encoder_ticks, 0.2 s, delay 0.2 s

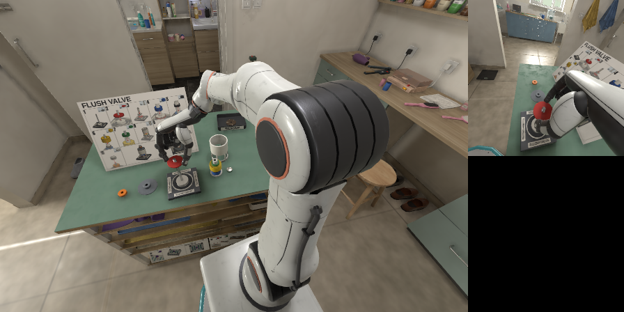R joints 1 2 112 24 80 -90, 485 173 158, -31 22 -93, 57 82 0, 33, tips 22 29 177, 21 101 178, 9 64 89, -14 61 80, -31 59 72. Torso joints 462. Camera 14 128 647, 62 -25 -75, -37 -93 0
2055,2074,3323,2321,2953,1019,33,22,29,177,21,101,178,9,64,89,-14,61,80,-31,59,72,462

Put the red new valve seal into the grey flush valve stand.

2054,2080,3333,2332,2938,1012,17,23,41,175,22,90,176,9,64,89,-14,61,79,-30,59,73,462
